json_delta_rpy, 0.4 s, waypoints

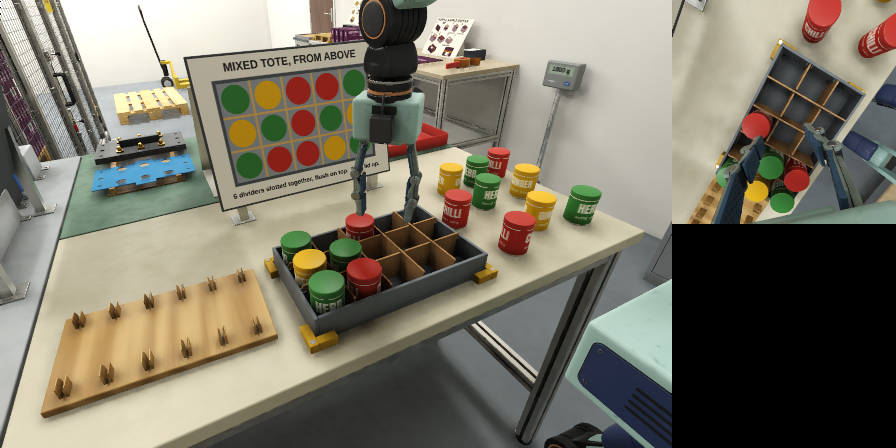R 450 153 125, 0 0 -100, -71 -71 0, 68. Base. Camera -17 454 436, 77 -35 -53, -43 -90 -4

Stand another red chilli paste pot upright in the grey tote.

{"arm": {"position": {"x": 33.4, "y": -161.2, "z": -8.2}, "rotation": {"roll": -0.2, "pitch": -0.1, "yaw": 0.2}}, "base": {"forward": 0.0, "left": 0.3, "turn_left": 0.0}}
